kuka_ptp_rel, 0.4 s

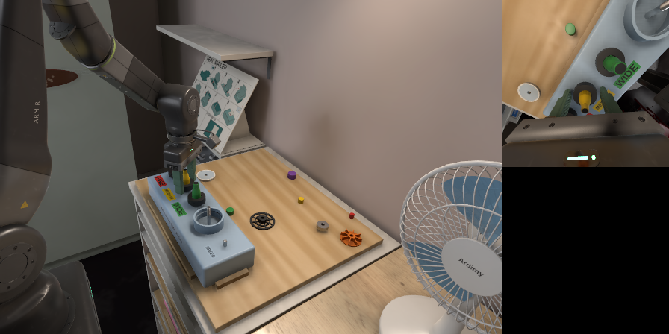R joints -34 32 99 0 49 86, 448 188 979, 0 0 -100, -78 -63 0, 54. Torso joints 508. Base. Camera 200 -486 1464, 48 71 -52, 85 -53 5

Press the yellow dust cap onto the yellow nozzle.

PTP_REL {A1 0.09, A2 -3.83, A3 -2.07, A4 -0.02, A5 5.89, A6 -0.06}
